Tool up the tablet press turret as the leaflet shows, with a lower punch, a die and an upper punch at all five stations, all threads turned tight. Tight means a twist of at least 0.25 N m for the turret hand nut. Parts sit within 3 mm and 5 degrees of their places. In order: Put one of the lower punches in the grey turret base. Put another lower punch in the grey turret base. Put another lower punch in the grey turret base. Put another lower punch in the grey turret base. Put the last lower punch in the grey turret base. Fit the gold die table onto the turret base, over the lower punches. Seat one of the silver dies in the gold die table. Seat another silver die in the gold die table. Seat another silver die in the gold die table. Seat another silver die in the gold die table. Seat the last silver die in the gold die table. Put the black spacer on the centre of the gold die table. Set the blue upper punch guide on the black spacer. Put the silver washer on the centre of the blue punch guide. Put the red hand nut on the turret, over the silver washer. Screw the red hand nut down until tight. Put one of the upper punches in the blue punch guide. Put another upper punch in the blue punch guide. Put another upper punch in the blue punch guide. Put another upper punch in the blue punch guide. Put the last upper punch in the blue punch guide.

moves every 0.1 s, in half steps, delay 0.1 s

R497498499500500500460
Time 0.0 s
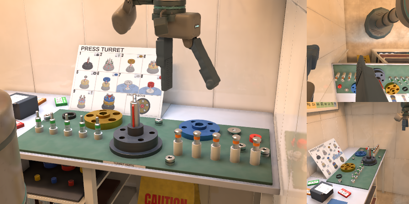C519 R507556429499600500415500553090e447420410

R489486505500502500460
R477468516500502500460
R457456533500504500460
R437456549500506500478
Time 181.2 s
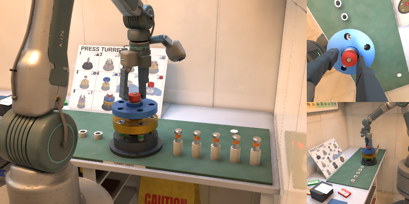C519 R488593525501600500572500570051e453482450

R477498508500378500500
R475498502500378500500
R476498497500378500500
R477496491500378500500
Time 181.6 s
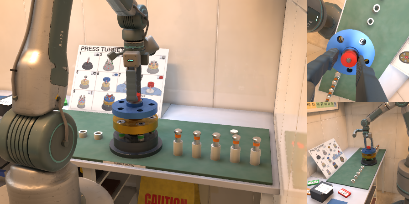C519 R484594527501600500493500600051e451482450

R478496488500378500500
R481498482500378500500
R483500478500378500500
R489498476498376501500
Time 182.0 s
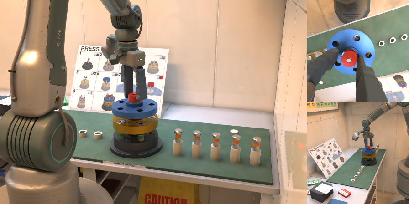C519 R479594525501600500420501559051e449480447

R495496474498376501500
R501498476498378501500
R504498473500378500500
R509498474499378498500
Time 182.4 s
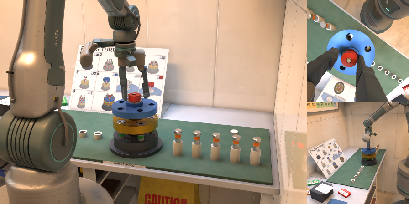C519 R478593520500600500403500477051e448479443

R514498478499378498500
R518498483499378498500
R522498486499376498500
R522496490499376498500
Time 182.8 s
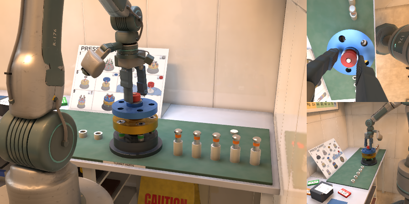C519 R481594516500600501454501411051e449479441

R524498496499378498500
R526498502499378498500
R521498506499382498493
R511498509501412497500
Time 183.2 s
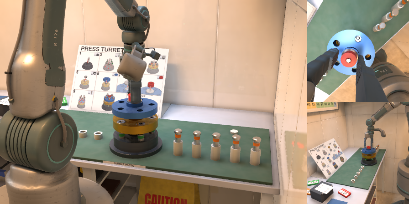C519 R486593516499600500538500408051e451479443

R502498511501448497478
R496498505501486497500
R498496497500508500500
R498496497500514500500
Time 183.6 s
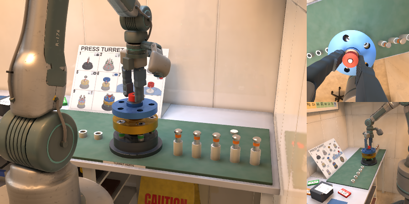C519 R487594518500600500565500424038e451480444

hold
hold
R492496496500546500500
R486496493500590500500
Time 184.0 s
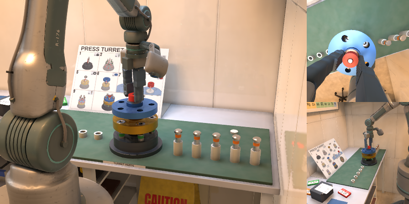C519 R487594518500600500560500420038e451480444

R481498493502614499500
R481498496501614502500
R481498501502616503500
R483496504502616503500
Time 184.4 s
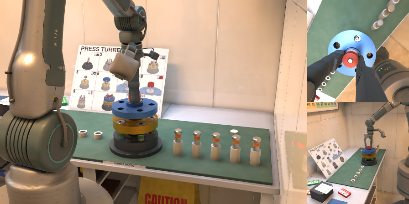C519 R483594517501600500486500401038e449479443

R486496507502616503500
R488496511504616502500
R489496512504616502500
R493496514504616502500
